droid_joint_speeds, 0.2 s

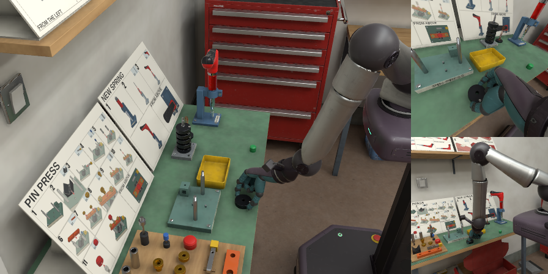R joints -53 61 -15 112 67 -30 38, 493 210 16, 37 30 -88, 64 -77 1, 29, tips 15 16 124, 15 76 125, 6 44 73, -10 41 66, -21 39 59. Torso joints 723. Camera 468 1112 895, 12 -80 -59, -99 -15 0

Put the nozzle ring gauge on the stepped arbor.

[0.00, -0.02, -0.01, 0.00, 0.01, 0.01, -0.02, 0.86, 0.000, 0.032, -0.005, 0.005, -0.027, -0.005, 0.000, 0.000, -0.005, 0.000, 0.001, -0.005, 0.000, 0.000, -0.006, 0.000]
